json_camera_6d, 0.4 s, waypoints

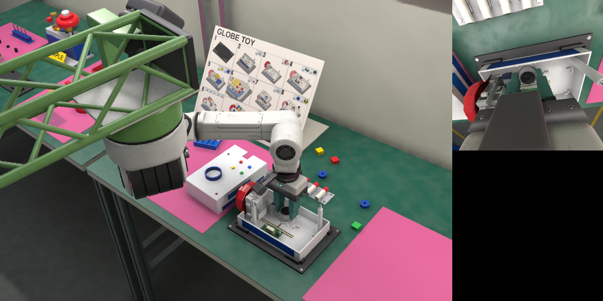R 158 154 1400, 8 77 64, 74 38 -55, 35. Base. Camera 1068, -8 -77 -64
{"arm": {"position": [0.158, 0.154, 1.400], "rotation": [0.669, -0.512, 0.539, 0.740, 0.385, -0.552], "gripper": 0.035}, "base": [0.000, 0.000, 0.000]}

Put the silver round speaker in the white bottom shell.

{"arm": {"position": [0.159, 0.161, 1.406], "rotation": [0.669, -0.514, 0.538, 0.740, 0.385, -0.552], "gripper": 0.031}, "base": [0.000, 0.000, 0.000]}
